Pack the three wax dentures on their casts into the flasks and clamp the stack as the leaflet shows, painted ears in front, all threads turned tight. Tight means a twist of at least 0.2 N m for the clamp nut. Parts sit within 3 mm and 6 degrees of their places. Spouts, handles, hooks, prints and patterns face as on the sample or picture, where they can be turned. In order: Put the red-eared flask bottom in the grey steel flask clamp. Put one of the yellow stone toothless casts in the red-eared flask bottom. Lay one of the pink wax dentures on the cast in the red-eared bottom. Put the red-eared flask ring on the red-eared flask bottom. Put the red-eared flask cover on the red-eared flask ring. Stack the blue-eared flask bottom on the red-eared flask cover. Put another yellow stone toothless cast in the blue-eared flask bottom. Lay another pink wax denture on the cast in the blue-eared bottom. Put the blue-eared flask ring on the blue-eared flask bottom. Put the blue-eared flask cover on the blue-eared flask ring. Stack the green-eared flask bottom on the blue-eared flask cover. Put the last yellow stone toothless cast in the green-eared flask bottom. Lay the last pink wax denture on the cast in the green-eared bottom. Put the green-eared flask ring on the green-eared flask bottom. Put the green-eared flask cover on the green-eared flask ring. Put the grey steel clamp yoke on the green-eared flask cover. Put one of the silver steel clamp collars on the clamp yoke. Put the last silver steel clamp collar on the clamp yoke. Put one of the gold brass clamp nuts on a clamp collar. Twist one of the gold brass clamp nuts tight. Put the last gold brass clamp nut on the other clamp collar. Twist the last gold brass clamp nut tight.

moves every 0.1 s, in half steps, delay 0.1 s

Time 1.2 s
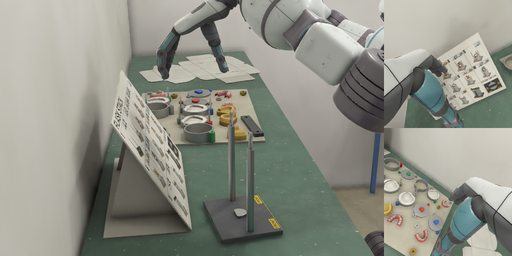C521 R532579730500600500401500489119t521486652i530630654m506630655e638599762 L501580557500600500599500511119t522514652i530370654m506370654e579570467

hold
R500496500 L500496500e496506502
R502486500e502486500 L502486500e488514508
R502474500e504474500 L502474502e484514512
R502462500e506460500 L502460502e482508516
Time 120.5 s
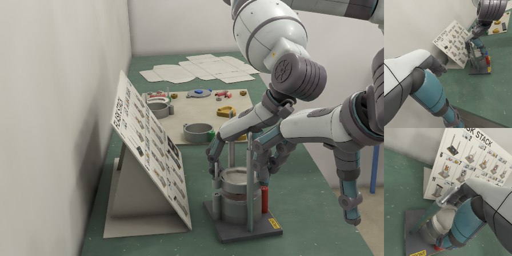C521 R523627507501600501408500539083t521507654i530611655m505609654e536536603 L541590420497597522568519429119t522514652i530370654m506370654e669548378

hold
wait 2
R500504500
R500510500
R500514500
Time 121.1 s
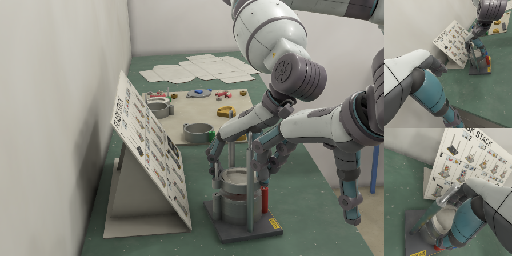C521 R523627507501600500408500539083t521507654i530611655m505609654e536536603 L541590420497597523568519429119t522514652i530370654m506370654e669547378

R500514500
R500514500
R500510500
R500504500
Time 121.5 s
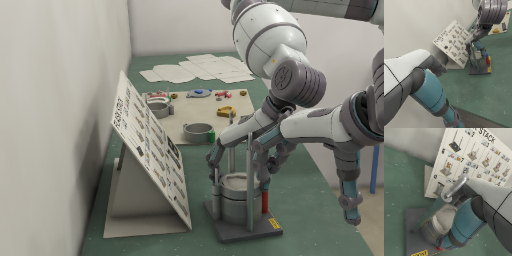C521 R523631507501600501408500539083t521507654i530611655m505609654e535538603 L541590420497597522568519429119t522514652i530370654m506370654e669548378

R500500500
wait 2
R500502500t501518499i499487500m501493499
R500500500t501500500i500499500m500499500
Rt500499500i500501500m500501500
Ri500501500
Rt500501500i500501500m500501500
Rt500501500i500501500m500502500
Rt500496500i500505500m500506500
Rt500492500i500508500m500508500
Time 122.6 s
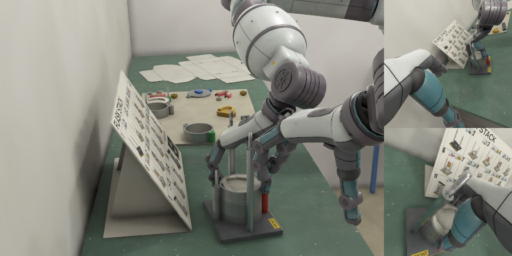C521 R523631507501600500408500539088t521504653i530613654m505611654e535539603 L541590420497597523568519429119t522514652i530370654m506370654e669548378

Ri500505500m500505500
Rt500498500i500501500
hold
Ri500499500
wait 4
R500494500
R500482500e502486502
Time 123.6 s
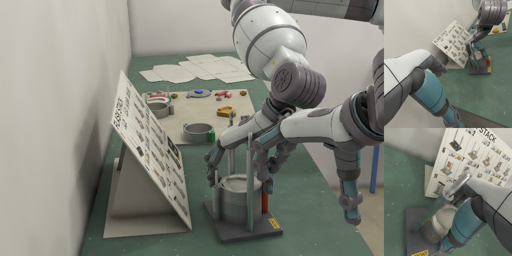C521 R523631507501600500408500539101t521497653i530618655m505618654e535539603 L541590420497597522568519429119t522514652i530370654m506370654e669548378

R500460500e506468501
R500436500
R500412500
R502400500e514444515 Le498500500
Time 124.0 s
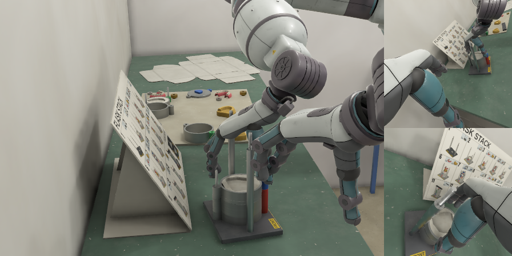C521 R523623507500600500408500539101t521497653i530618655m505618654e536533604 L541590420497597523568519429119t522514652i530370654m506370654e669547378

R500392500e517436514
R500390502e519438512
R499392512e519446526
R501400530e522446540
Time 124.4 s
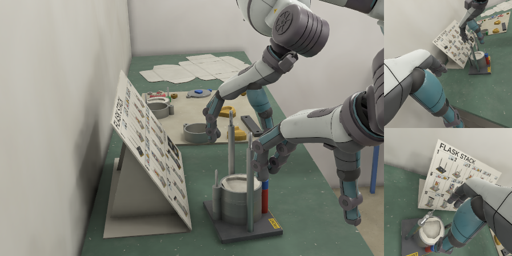C521 R523601507500600500408500540101t521497653i530618655m505618654e540521607 L541590420497597523568519429119t522514652i530370654m506370654e669547378

R502424560
R500450586502496500500
R500476604500494500500e523494610
R501496610500492498500e528502620
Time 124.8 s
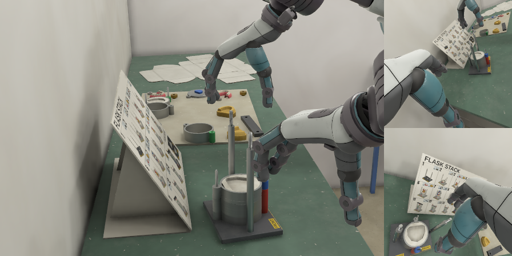C521 R523584518500600501408500538101t521497653i530618655m505618654e544513621 L542590420497597523568519429119t522514652i530370654m506370654e669547378

R501506610500488498500e534508623
R501510610502486500500
R501514608500484500500
R503520608500482500500e555532629
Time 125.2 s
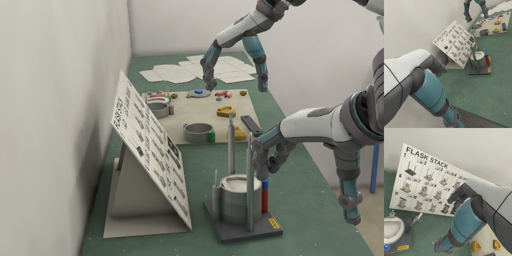C521 R523584542500600500405500531101t521497653i530618655m505618654e551514647 L541590420497597523568519429119t522514652i530370654m506370654e669547378

R503524608500482500500e562536624
R503526608502482500500e570536620
R500528606502482500500e578542619
R500530606500482500500e588550614
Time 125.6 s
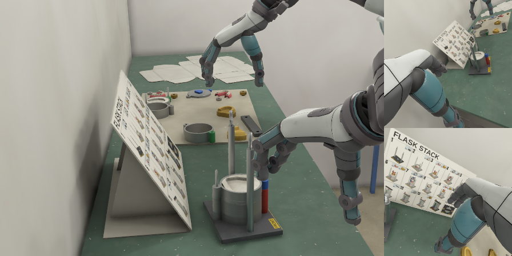C521 R524589565500600501402500517101t521497653i530618655m505618654e564522674 L541590420497597523568519429119t522514652i530370654m506370654e669547378

R502532606500484500500e595554611
R502532606500484500500e603558604
R502530606500482500500e610558594
R500530606500482500500e615556583
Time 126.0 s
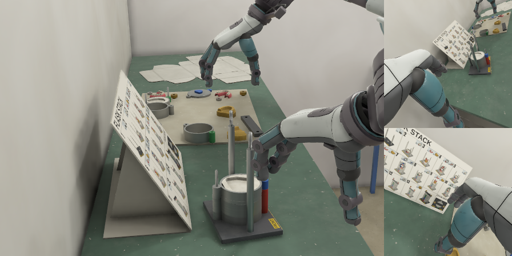C521 R524596587499600501400499504101t521497653i530618655m505618654e584533697 L541590420497597523568519429119t522514652i530370654m506370654e669547378

R500530606500482500500e618556573
R502532604500482500500e619554563
R502530604498482500500e620550553
R502530606500484500500
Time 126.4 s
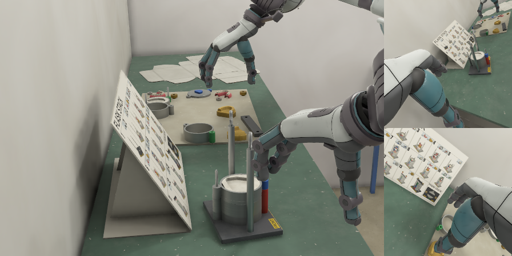C521 R524603610499600501400499490101t521497653i530618655m505618654e609545713 L541590420497597523568519429119t522514652i530370654m506370654e669547378

R501530608500484500500
R500532606500482500500
R500530606500482502500
R500530606500482502500
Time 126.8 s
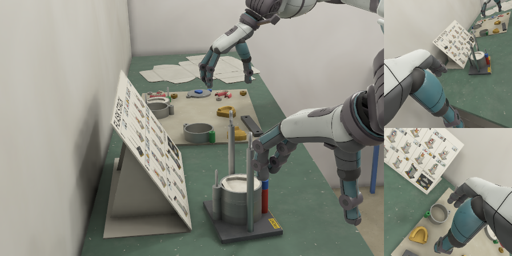C521 R525609633499600500403499478101t521497653i530618655m505618654e632555721 L541590420497597523568519429119t522514652i530370654m506370654e669547378

R502530606500484500500
R502532606500484500500e564524502
R500534604500486500500e556524500
R500538602500488500500e544520500
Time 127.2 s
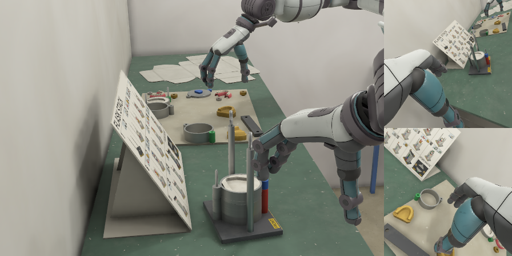C521 R525616656499600500406499466101t521497653i530618655m505618654e649561722 L541590420497597523568519429119t522514652i530370654m506370654e669547378

R499544595500492500500e534514499
R502554580502496500500
R499550554
R500542524
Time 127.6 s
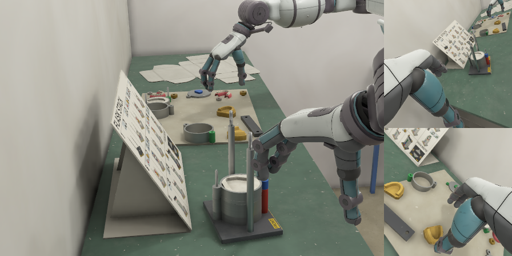C521 R526625675498600500409498459101t521497653i530618655m505618654e657564722 L541590420497597523568519429119t522514652i530370654m506370654e669547378

R500524504
R500510500
hold
R500500500500498500500
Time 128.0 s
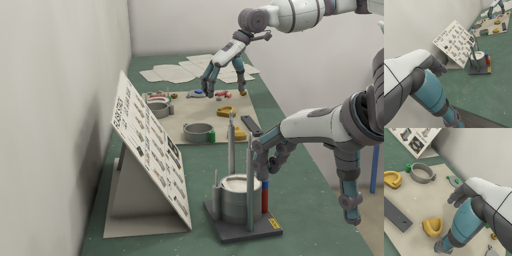C521 R526631679498600500409499460101t521497653i530618655m505618654e657564722 L541590420497597523568519429119t522514652i530370654m506370654e669547378

hold
R500500500500500500500
R500504500t500504500i500496500m501496500
R500512498t500507500i500493500m501493500
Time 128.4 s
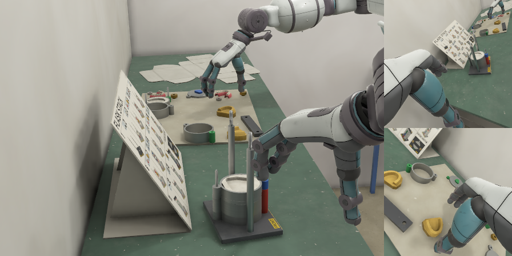C521 R526631679498600500409499459100t521498653i530618655m505618654e657564722 L541590420497597522568519429119t522514652i530370654m506370654e669547378

R500520498t500510500i500490500m500490500
R500526500t500510500i500490500m500490500
R500530500t500510500i500495500m500495500
R500530500t500504500i500495500m500495500
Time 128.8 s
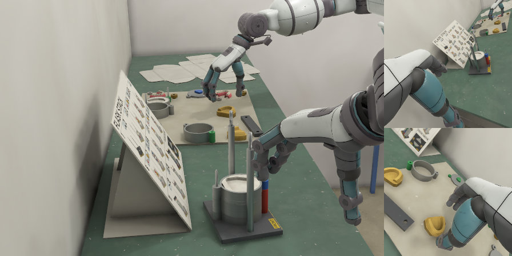C521 R526636679499600500409499459077t522509653i530606655m506606654e656564722 L541590420497597522568519429119t522514652i530370654m506370654e669547378

R500528500t500503500i500496500m500496500
R502528500500498500500t500506500i500494500
R502528500t499500500i500499500m500499500
R500528500t500503500i500497500m500498500
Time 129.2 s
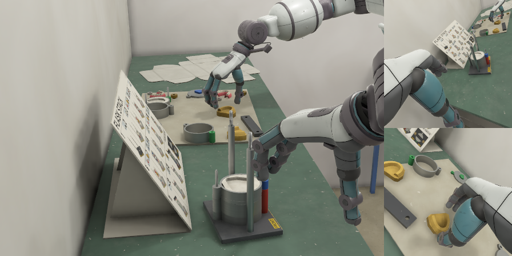C521 R526642679499600500409499458066t521516653i530601655m506602654e655563722 L541590420497597522568519429119t522514652i530370654m506370654e669547378

R500526500t500499500i500501500m500499500
R500522500t500499500m499500500
R500516500m500501500
hold
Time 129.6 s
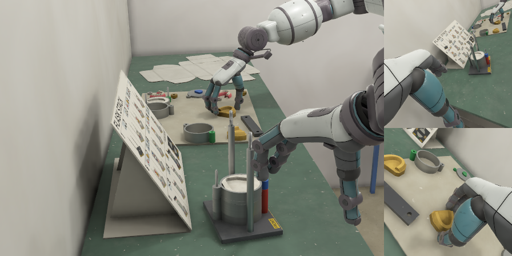C521 R526647679499600500409499458066t521515653i530601655m505601654e654563722 L541590420497597522568519429119t522514652i530370654m506370654e669547378

hold
hold
R500500500t500504500i500496500m500497500
Rt500505500i500495500m500495500
Rt500505500i500495500m500495500
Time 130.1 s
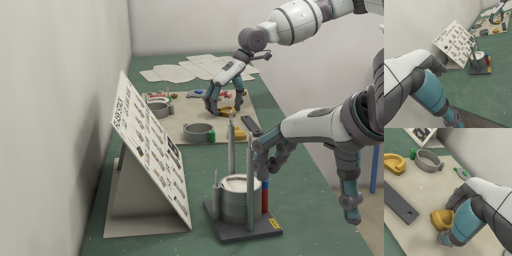C521 R526647679498600500409499458063t521516653i530599655m506600654e654563723 L541590420497597523568519429119t522514652i530370654m506370654e669547378

Rt500504500i500495500m500495500
Rt500504500i500495500m500495500
Rt500499500i500495500m500499500
Rt500505500i500498500m500499500
Rt501512498i500495499m500498499
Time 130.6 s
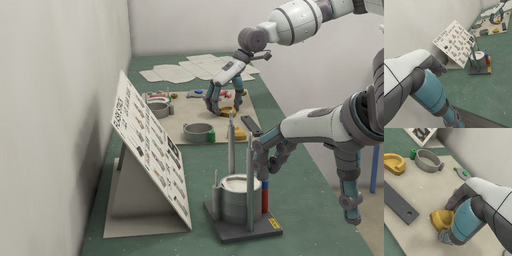C521 R526647679498600500409499458056t521518654i530593655m506595655e653563722 L541590420497597523568519429119t522514652i530370654m506370654e669547378

Rt501518497i500492498m500496498
Ri500491499m500495499
R500496500t501516498i500488498m500493499
R500488500
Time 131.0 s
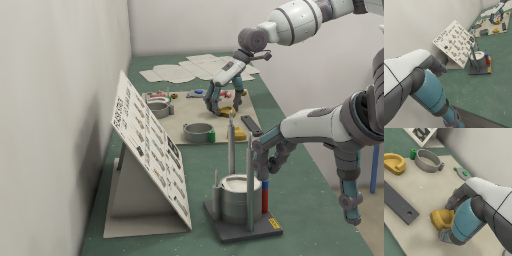C521 R526648679499600500409499458052t522522653i530594655m505594654e653563722 L541590420497597522568519429119t522514652i530370654m506370654e669547378

R500474500i499487498e510506499
R500458500m501496499e510508499
R500454500e510506499
R500464500
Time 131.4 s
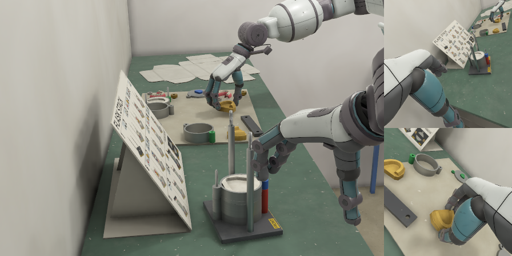C521 R526641679498600500409499458051t522522653i530594654m505593654e655564722 L541590420497597523568519429119t522514652i530370654m506370654e669547378

R500480500
R500492500
hold
hold
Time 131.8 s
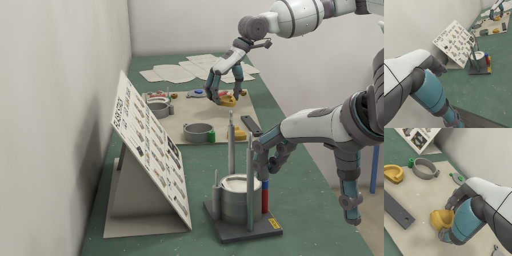C521 R526637679499600500409499458051t522522653i530594654m505593654e656564722 L541590420497597523568519429119t522514652i530370654m506370654e669547378

hold
R500486498
R499472494
R499452474500502500500
R499440450500504500500
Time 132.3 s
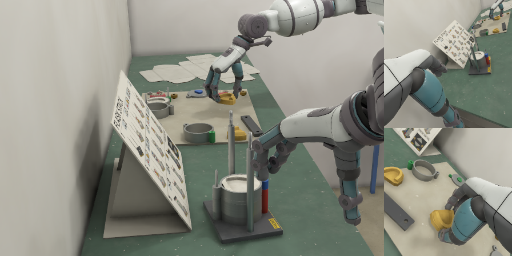C521 R526635678498600500409499458051t522522653i530594655m505593654e656564722 L541590420497597522568519429119t522514652i530370654m506370654e669547378

R498438422500506500500
R499446406500510500500
R498454396500512500500
R498460394500514500500
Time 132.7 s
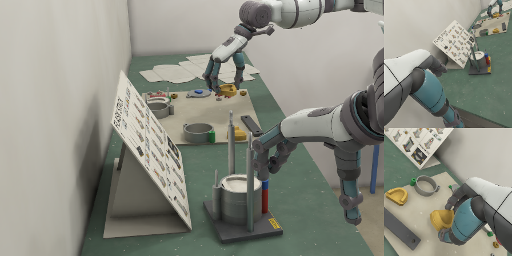C521 R525623664498600500407499463051t522522653i530594655m505593654e653562723 L542590420497597522568519429119t522514652i530370654m506370654e669547378

R497462392500516500500
R499464392498518498500
R499462392498518500500
R498462394500518500500e406464483 Le500502500
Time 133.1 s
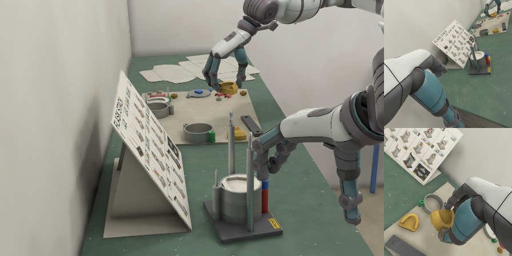C521 R525614641499600500403499474051t522522653i530594655m505593654e639558722 L541590420497597522568519429119t522514652i530370654m506370654e669547378

R498462394500518500500e393456474
R497462392500518500500e390450465
R499466392500518498500e383452459
R499462392500518500500e378446444
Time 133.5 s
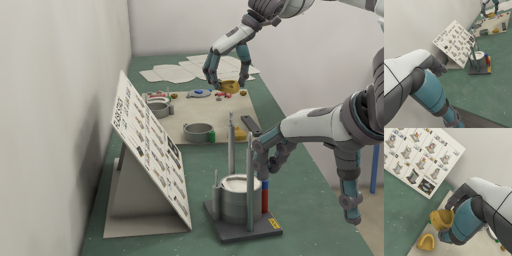C521 R524607618499600500401499487051t522522653i530594655m505593654e617549717 L541590420497597522568518429119t522514652i530370654m506370654e669548378

R499462392500518500500e379440435
R498462394500518500500e380442423
R498462394500518500500e383442411
R497462392500518500500e388442402
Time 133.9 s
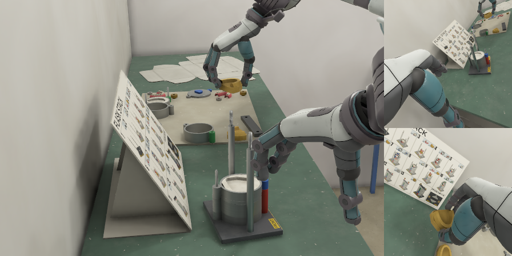C521 R524599595499600501400499501051t522522653i530594655m505593654e592537703 L541590420497597522568518429119t522514652i530370654m506370654e669548378

R499464392500518500500e395440396 Le500494502
R499464392500518500500e404442387
R497462392500518500500e414444382
R497466392500518500500e422452379
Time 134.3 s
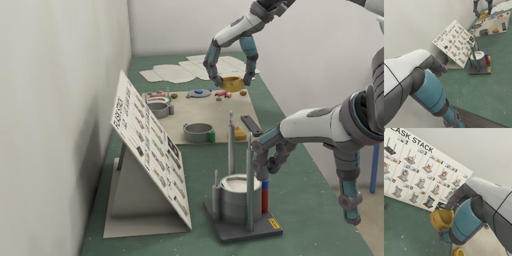C521 R524591572499600501401499515051t522522653i530594655m505593654e570525682 L541590420497597522568518429119t522514652i530370654m506370654e669547378

R499470392500518500500e431456374
R499474390500518500500e439460371
R499480390500516500500e447470371
R497484388500514500500e455474370
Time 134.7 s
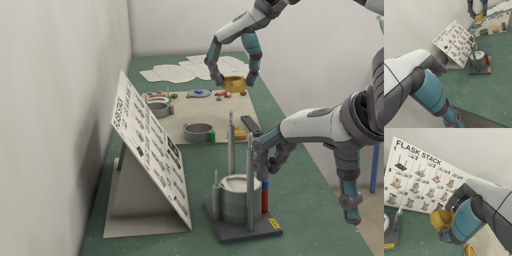C521 R523584549499600501404499528051t522522653i530594655m505593654e554515655 L541590420497597522568518429119t522514652i530370654m506370654e669547378

R499492388500512500500e461482373
R499496388500510500500e468490377
R500518394500506500500e472504382
R497538404498504502500e476518396
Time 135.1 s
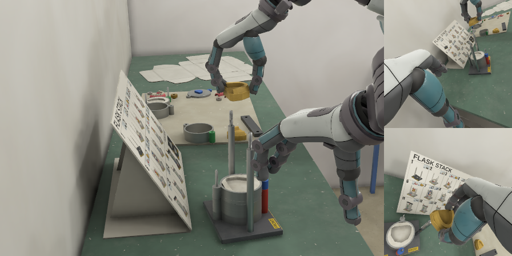C521 R523582525500600501407499537051t522522653i530593655m505593654e546511628 L541590420497597522568518429119t522514652i530370654m506370654e669547378

R497568432e476536424
R498592460e477548452
R499610486e479556470
R500612500e480560484
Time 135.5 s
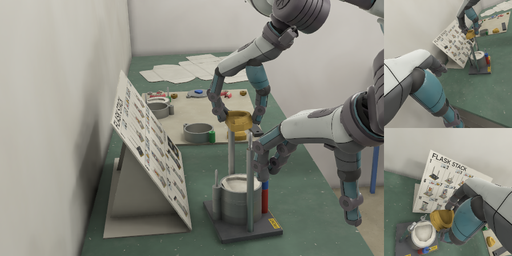C521 R522595509499600501408499539051t522522653i530593655m506593654e541518610 L541590420497597522568519429119t522514652i530370654m506370654e669547378

R500606504e483558488
R500592502e485550487
R500566500500500500500
R502544500
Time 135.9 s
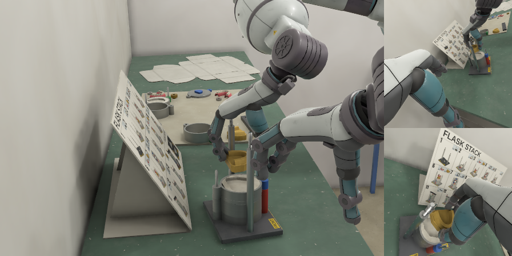C521 R522617509499600501408499539051t522522653i530593655m506593654e537529606 L541590420497597522568519429119t522514652i530370654m506370654e669547378

R500516500
hold
hold
hold
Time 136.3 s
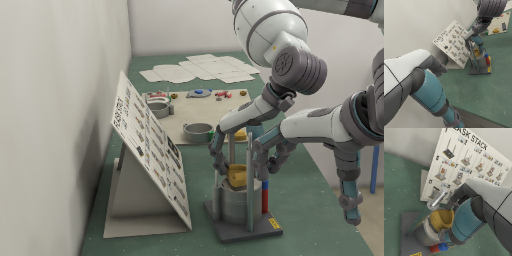C521 R522624509499600501408499539051t522522653i530593655m506593654e536533605 L541590420497597522568519429119t522514652i530370654m506370654e669547378

R500506500498498500500
R502512500
R502514502
R500512500t500516497
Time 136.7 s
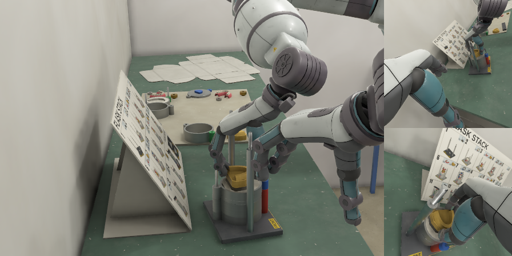C521 R523625509499600500408499538051t522522653i530593655m506593654e536534606 L541590420497597523568519429119t522514652i530370654m506370654e669547378

hold
R500502500
hold
hold
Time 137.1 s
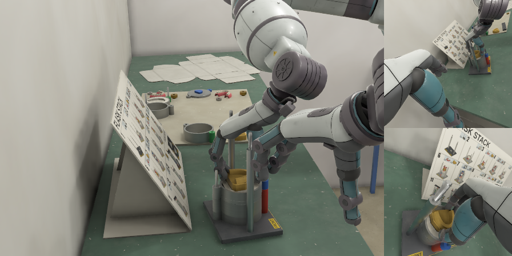C521 R523626509499600500408499538051t521522653i530594655m506593654e536535606 L541590420497597523568519429119t522514652i530370654m506370654e669547378

Rt500508499i499494499m501498500
Rt501500500i500499500m500499500
Rt500499500i500501500m500501500
R500500500
Rt499500500i500501500m500502500
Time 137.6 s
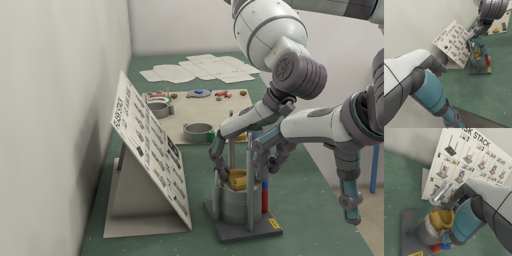C521 R523626509499600500408499538054t521520653i530595655m505594654e536535606 L541590420497597523568519429119t522514652i530370654m506370654e669547378

Rt500499500i500501500m500502500
Rt500495500i500505500m500505500
Rt500494500i500506500m500506500
Rm500505500
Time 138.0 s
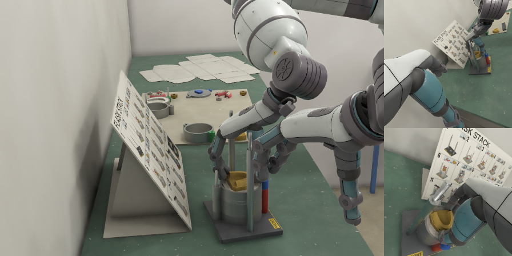C521 R523626509499600500408499538061t521517653i530598655m505598654e536535606 L541590420497597522568519429119t522514652i530370654m506370654e669547378

hold
hold
Rt501500500
R500494500
R500480500
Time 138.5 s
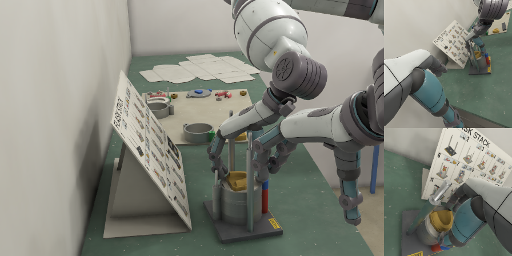C521 R523626509499600500408499538067t521514653i530601655m505601654e536535606 L541590420497597522568519429119t522514652i530370654m506370654e669547378

R500456500e507470505
R500430500e509454509
R500406500e515442513
R500394500e517440514
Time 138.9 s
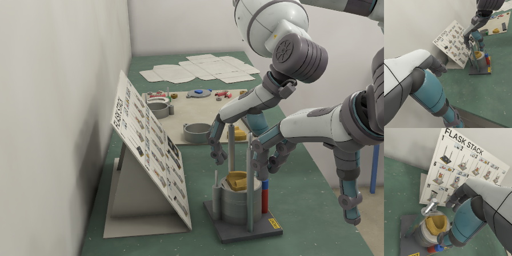C521 R523615509499600500408499538067t521514653i530601655m505601654e537530607 L541590420497597523568519429119t522514652i530370654m506370654e669547378

R500388504e520440518
R501386512e521442530
R502400536500500500500e523448548
R503426568e523464574
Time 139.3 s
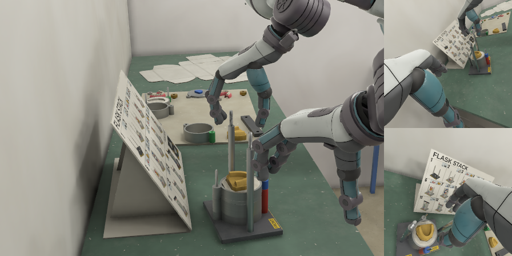C521 R523592511499600500408499538067t521514653i530601655m505601654e541517612 L541590420497597523568519429119t522514652i530370654m506370654e669547378

R503454594500498500500e526478600
R503480610500496500500e527496614
R503496614500496500500e532504617
R503506616502494500500e538508621
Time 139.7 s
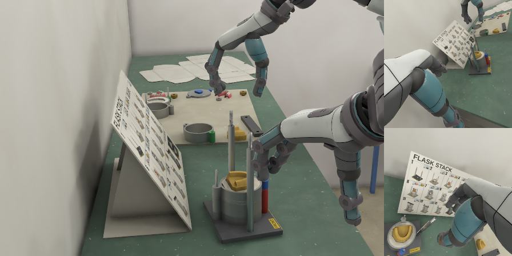C521 R524583531498600499407498536067t521514653i530601655m505601654e547512631 L541590420497597523568519429119t522514652i530370654m506370654e669547378

R505512614502492500500e544516622
R505512612502492500500e548526624
R505516614502490500500e556534623
R503518614500490500500e568534624
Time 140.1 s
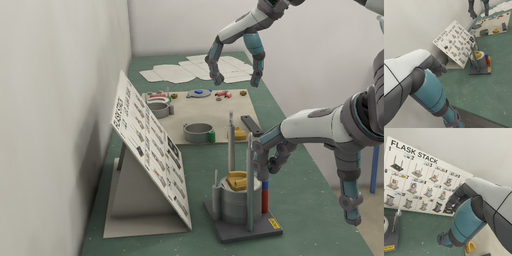C521 R525585555498600500405498531067t521514653i530601655m505601654e556516658 L541590420497597523568519429119t522514652i530370654m506370654e669547378

R505522614500490498500e576540621
R505522612500490500500e584544614
R505522610500488500500e593548611
R505524612502488500500e601552605
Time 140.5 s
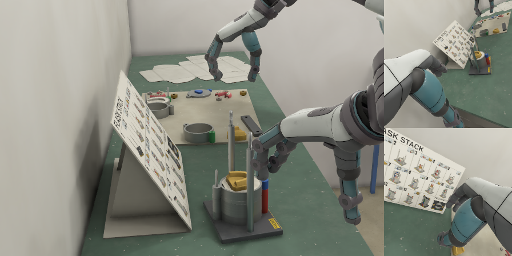C521 R525590579497600500403498523067t521514653i530601655m505601654e572524683 L541590420497597523568519429119t522514652i530370654m506370654e669547378

R505524612502490500500e608556600
R505524612500490500500e617556591
R505524612500490500500e623558582
R503522612500488502500
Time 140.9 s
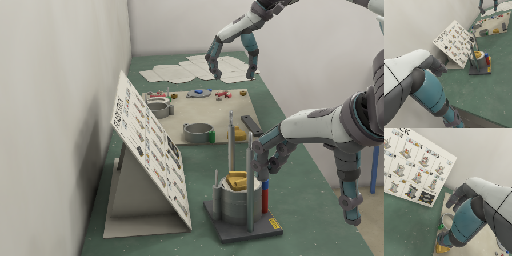C521 R527595603498600500401498515067t521514653i530601655m505601654e595536705 L541590420497597523568519429119t522514652i530370654m506370654e669547378

R505524612500488500500
R505524612500490500500
R503522612500490502500
R503524612500490502500
